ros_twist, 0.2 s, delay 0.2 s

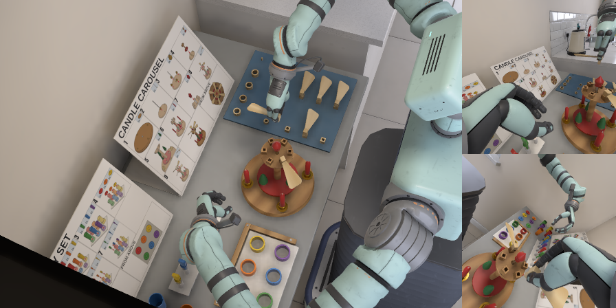R 377 -60 1096, -1 2 -100, 13 99 2, 1, tips 13 30 104, 13 50 105, 6 37 53. L 424 198 1068, -34 -51 -79, -84 55 1, 16, tips 13 -25 105, 18 -54 105, 3 -53 105. Base. Camera 105 699 2453, 23 -41 -89, -93 -35 -8

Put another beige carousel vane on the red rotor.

right_twist: {linear: {x: 0.019, y: 0.077, z: -0.122}, angular: {x: 0.00, y: -0.01, z: 0.53}}
right_gripper: {position: 0.000}
right_thumb: {thumb_x: 0.000, thumb_y: 0.000, thumb_z: 0.000}
right_index: {index_x: 0.000, index_y: 0.000, index_z: 0.000}
right_middle: {middle_x: 0.000, middle_y: 0.000, middle_z: 0.000}
left_twist: {linear: {x: 0.001, y: 0.002, z: -0.001}, angular: {x: 0.00, y: 0.00, z: 0.00}}
left_gripper: {position: 0.017}
left_thumb: {thumb_x: 0.000, thumb_y: 0.000, thumb_z: 0.000}
left_index: {index_x: 0.000, index_y: 0.000, index_z: 0.000}
left_middle: {middle_x: 0.000, middle_y: 0.000, middle_z: 0.000}
cmd_vel: {linear: {x: 0.000, y: 0.000}, angular: {z: 0.00}}
